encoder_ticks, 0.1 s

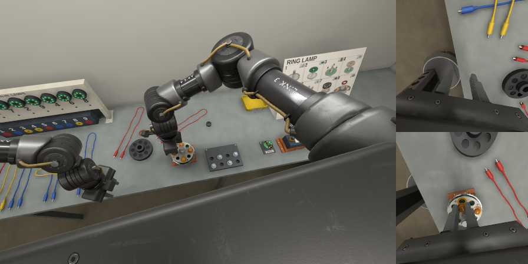R joints 80 -5 -115 89 -65 -9 -82, 427 10 887, 0 0 -100, 100 -8 0, 16. L joints 79 38 -126 125 -57 -31 54, 329 270 872, 0 0 -100, 89 -45 0, 38. Torso joints 865. Base. Head -15 60. Camera 115 -17 1544, 48 -13 -87, -26 -97 0
2960,1992,735,3055,1304,1942,1115,16,2944,2485,614,3471,1397,1698,2658,38,865,0,0,2048,1877,2730

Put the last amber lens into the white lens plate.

2954,1991,731,3049,1310,1937,1110,13,2943,2485,614,3470,1398,1698,2657,38,865,0,0,2048,1877,2730
